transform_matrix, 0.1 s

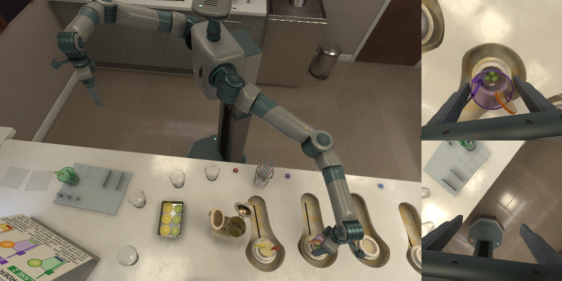R 621 1 396, 0 0 -100, 0 -100 0, 128. L -80 924 46, 0 0 -100, 94 35 0, 96. Base. Camera 471 919 1202, -23 -50 -83, -92 40 1
right matrix: 1.000 0.000 -0.002 0.621 0.000 -1.000 -0.002 0.001 -0.002 0.002 -1.000 0.396; gripper: 0.128
left matrix: -0.347 0.938 0.000 -0.080 0.938 0.347 -0.002 0.924 -0.002 -0.001 -1.000 0.046; gripper: 0.096
base: 0.000 0.000 0.000

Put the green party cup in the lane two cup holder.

right matrix: 1.000 0.000 -0.002 0.621 0.000 -1.000 -0.001 0.001 -0.002 0.001 -1.000 0.396
left matrix: -0.347 0.938 0.001 -0.080 0.938 0.347 -0.001 0.925 -0.001 0.000 -1.000 0.050
